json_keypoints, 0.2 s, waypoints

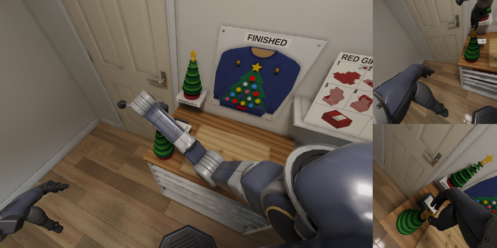R 602 -80 311, 0 0 -100, 88 -48 0, 24, tips 14 27 124, 24 66 126, 7 66 125, -10 41 63, -22 39 56. L 332 271 366, 0 -26 -97, -100 0 0, 96, tips 15 12 123, 21 -106 124, 4 -106 125, -13 -107 122, -28 -104 102. Base. Head -22 50. Camera 105 -28 855, 59 -24 -77, -37 -93 0
{"right": {"points": [602.3, -80.2, 431.2, 582.6, -69.8, 311.2, 621.2, -91.1, 311.1], "thumb": [14.5, 26.8, 124.4], "index": [23.9, 66.4, 125.6], "middle": [6.8, 65.6, 125.2], "ring": [-10.2, 40.5, 62.6], "little": [-21.6, 39.4, 56.1]}, "left": {"points": [332.1, 302.3, 481.8, 273.8, 271.5, 366.0, 389.8, 271.2, 365.7], "thumb": [15.1, 12.0, 123.1], "index": [21.1, -105.7, 124.2], "middle": [4.0, -106.2, 125.3], "ring": [-12.5, -106.9, 121.5], "little": [-28.1, -104.4, 102.2]}, "base": [0.0, 0.0, 0.000], "head": [-0.384, 0.872]}

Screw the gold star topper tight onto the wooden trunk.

{"right": {"points": [601.9, -80.8, 431.6, 579.4, -79.1, 311.6, 624.0, -81.4, 311.5], "thumb": [15.4, 26.9, 124.4], "index": [23.9, 66.6, 125.6], "middle": [6.8, 65.8, 125.2], "ring": [-10.2, 40.6, 64.6], "little": [-21.6, 39.4, 58.1]}, "left": {"points": [332.1, 302.7, 481.7, 273.9, 271.9, 365.8, 389.8, 271.6, 365.6]}, "base": [0.0, 0.1, 0.000]}
